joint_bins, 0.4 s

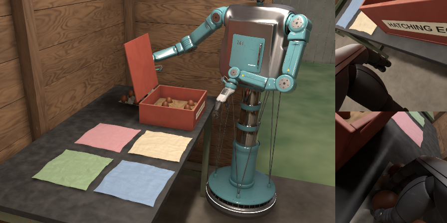R joints -3 47 12 61 85 -54 -66, 353 -567 854, 0 0 -100, 94 34 0, 37, tips 15 19 124, 21 70 125, 4 72 125. L joints 23 9 -82 103 -9 -92 81, 270 -30 863, -10 0 -99, -99 0 10, 96, tips 15 12 123, 21 -106 124, 4 -106 125. Torso joints 445. Base. Camera 1791 937 1618, -68 -62 -39, -68 74 1

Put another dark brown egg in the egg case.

96 142 150 165 133 121 152 60 128 130 127 128 126 127 129 127 128 128 128 128 128 128 128 128 255 128 128 128 128 128 128 128 128 128 128 128 128 128
